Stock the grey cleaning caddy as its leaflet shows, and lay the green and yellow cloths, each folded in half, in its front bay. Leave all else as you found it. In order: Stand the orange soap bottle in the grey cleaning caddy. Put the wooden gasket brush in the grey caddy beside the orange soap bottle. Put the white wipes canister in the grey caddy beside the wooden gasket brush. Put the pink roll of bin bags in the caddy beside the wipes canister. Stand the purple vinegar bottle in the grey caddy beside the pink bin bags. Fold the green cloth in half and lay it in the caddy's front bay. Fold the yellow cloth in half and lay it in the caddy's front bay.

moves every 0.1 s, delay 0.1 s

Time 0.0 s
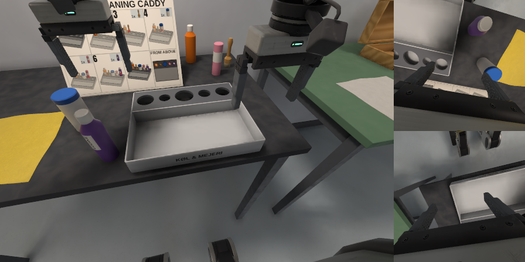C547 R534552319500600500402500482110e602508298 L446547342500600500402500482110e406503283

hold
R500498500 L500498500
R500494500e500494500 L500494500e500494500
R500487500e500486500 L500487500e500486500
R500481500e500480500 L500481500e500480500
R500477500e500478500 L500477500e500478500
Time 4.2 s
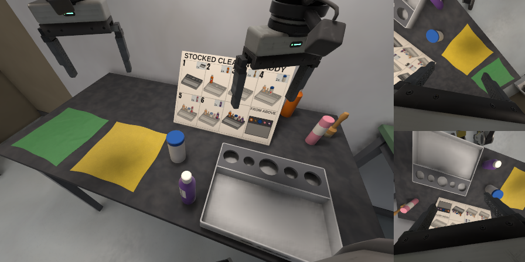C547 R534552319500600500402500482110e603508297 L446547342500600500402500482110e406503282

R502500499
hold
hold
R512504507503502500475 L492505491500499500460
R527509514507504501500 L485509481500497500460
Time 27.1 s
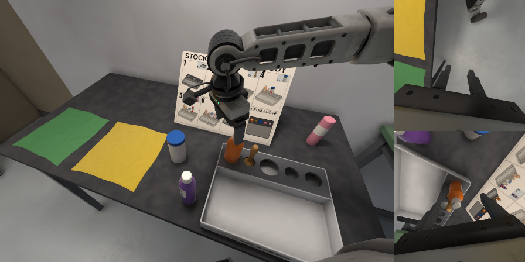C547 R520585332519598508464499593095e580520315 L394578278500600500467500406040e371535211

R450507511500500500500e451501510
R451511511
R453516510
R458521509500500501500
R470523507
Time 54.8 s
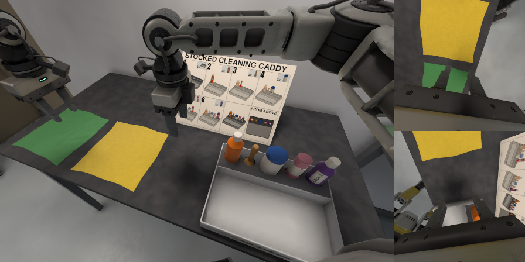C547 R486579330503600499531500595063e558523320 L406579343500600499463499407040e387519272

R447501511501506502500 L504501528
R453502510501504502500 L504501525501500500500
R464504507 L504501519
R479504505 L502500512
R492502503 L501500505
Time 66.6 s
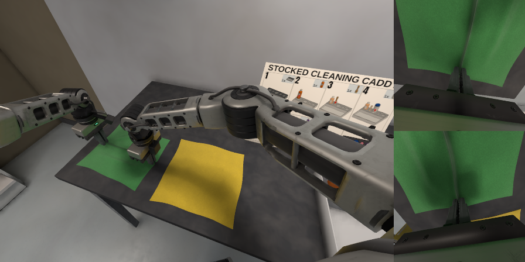C547 R459630334500600500538500592003e524552313 L406630357500600500461500408004e408549290

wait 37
R502491501 L500491499
R501475501 L500475499
R500459501 L499459500500500500495
R500453499 L500452499
R502453493 L501453494e482469489
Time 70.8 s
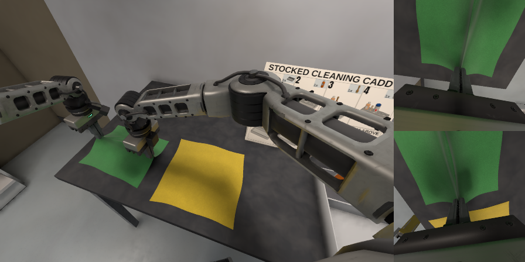C547 R459617333500600501539500592003e527546315 L406617356500600500461500408002e404542288

R504456486 L503457486e478469485
R507462477500499500500 L506462475500499499500e474472478
R510469470500498500500 L508468466500498499500
R512476469499495499500 L508475459499495500500
R513479471499492499500 L508480455499492500500
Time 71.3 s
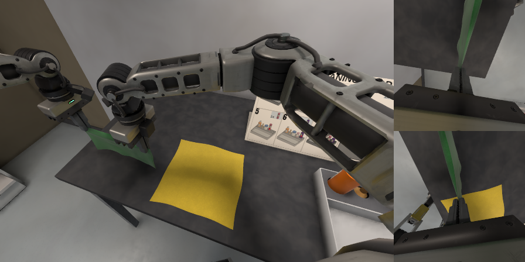C547 R463597322500600501536499593003e534534318 L409597344500600500463500407002e391528278

R514483473499490499500 L507483453499490500500
R513485474499489500500 L507485453499489500500
R513486474499489500500 L508487453499489499500
R513487474500490500500 L508488452499489499500
R512488473500490500500 L509488452500489500500e486497464
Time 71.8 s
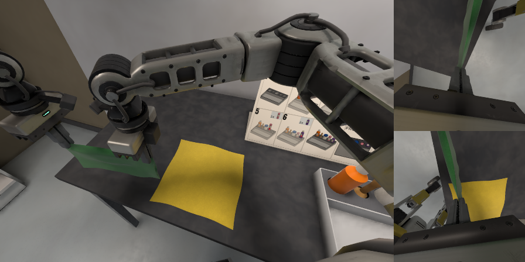C547 R470588308500600500518500598003e540528320 L413588319500600500481500402002e378522259

R512490473500491499500 L509489454500490500500e489497466
R510492476499493499500 L508492461499493500500
R507494481499495500500 L506495471498495500500
R504497490 L504498485499497500500
hold
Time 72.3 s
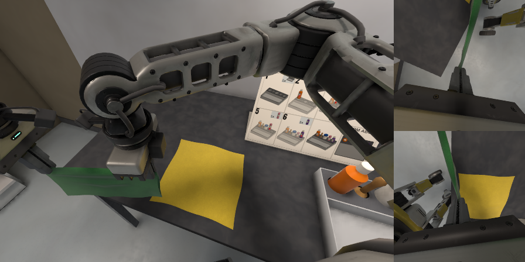C547 R475583295500600500505500600003e543525320 L417583299500600500494500400002e372522243

R500500500500500499500 L500500500
hold
hold
hold
B493500508
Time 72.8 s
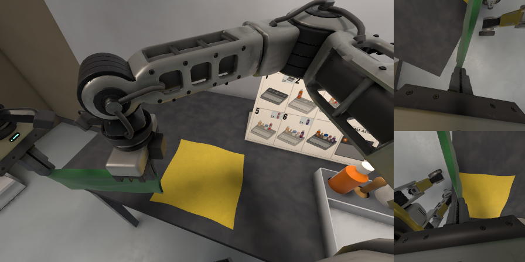C547 R475583295500600500505500600003e542524320 L417583298500600500495500400002e372522242

B479500524
L499500497 B463499540
R499499496 B452498551
B450497554
B456498548
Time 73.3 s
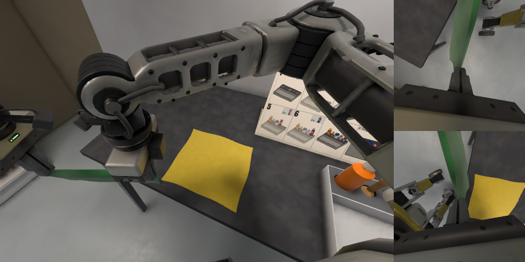C547 R475583295501600500505500600003e544524322 L417583298500600500495500400002e372522248

L500500501 B469499534
B485500515
R501501503 L501501503 B492500495
B485500476
B471501460
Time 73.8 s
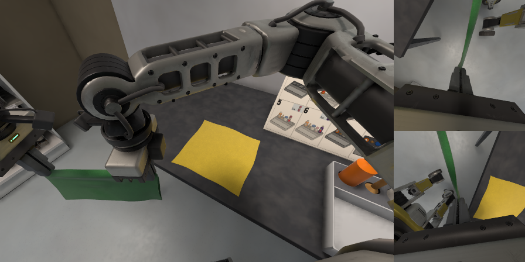C547 R475583295501600500505500600003e542524320 L417583298500600500495500400002e372522241

R502498496 L501498497 B458502447
L501499499 B450502438
B447503433
B449503434
R500500500 B453503440
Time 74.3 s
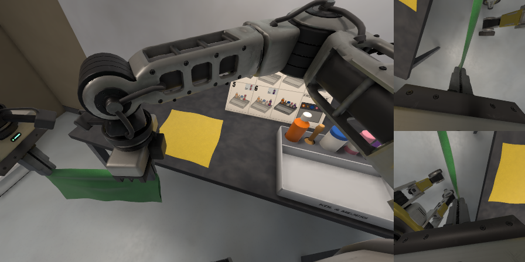C547 R475583295500600500505500600003e539524324 L417583298500600500495500400002e371522242

L499500500 B461502451
B473501465
R499501501 B487500482
L498501501 B501500491
B515500485
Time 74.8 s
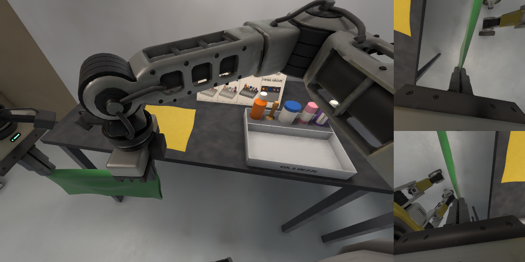C547 R475583295500600500505500600003e542524320 L417583298500600500495500400002e372522243

B529500469
B541498454
L501501503 B550497442
B556496434
B560496430
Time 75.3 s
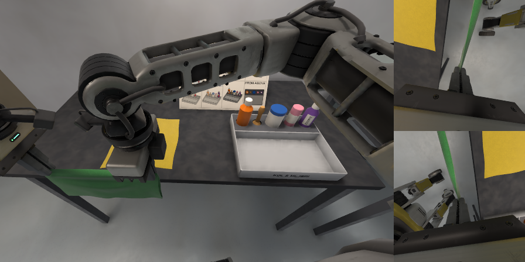C547 R475583295500600500505500600003e541524318 L417583298500600500495500400002e373522236

B560496430
B557497434
B550497441
B541498452
B529499466
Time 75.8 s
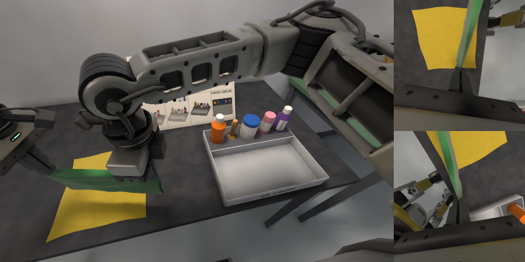C547 R475583295500600500505500600003e541524318 L417583298500600499495499400002e373522237

B515500482
L499499497
L499499497
hold
hold
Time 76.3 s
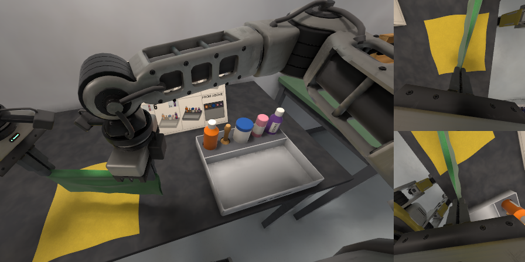C547 R475583295500600500505500600003e543524320 L417583298500600500495500400002e372522243

hold
hold
hold
hold
hold
